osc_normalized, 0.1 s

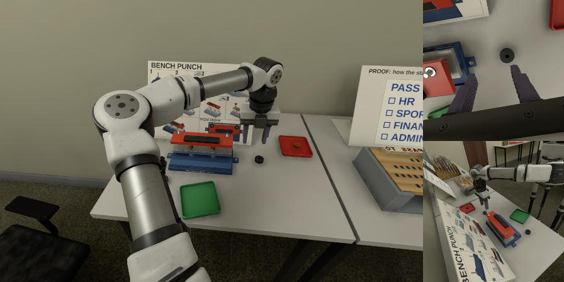R 766 -95 101, 0 0 -100, 4 -100 0, 52. Base. Head 5 40. Camera 254 7 516, 76 6 -64, 8 -100 0

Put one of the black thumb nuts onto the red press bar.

[-0.006, -0.055, -0.062, -0.014, 0.004, 0.136, 0.06, 0.000, 0.000, 0.000, 0.000, 0.000]
